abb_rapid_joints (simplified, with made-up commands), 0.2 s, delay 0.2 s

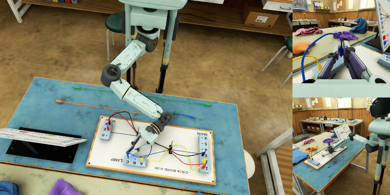R joints 29 95 -107 101 13 -106 -70, 893 17 896, 78 -62 -11, -62 -78 0, 10. Torso joints 592. Base. Camera 1247 90 1860, -58 -3 -82, -14 99 5
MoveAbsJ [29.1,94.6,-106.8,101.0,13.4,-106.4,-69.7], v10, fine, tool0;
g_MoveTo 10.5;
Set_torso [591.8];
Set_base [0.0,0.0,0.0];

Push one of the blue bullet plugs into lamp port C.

MoveAbsJ [28.7,93.9,-107.3,100.5,12.9,-106.4,-69.3], v40, fine, tool0;
g_MoveTo 0.0;
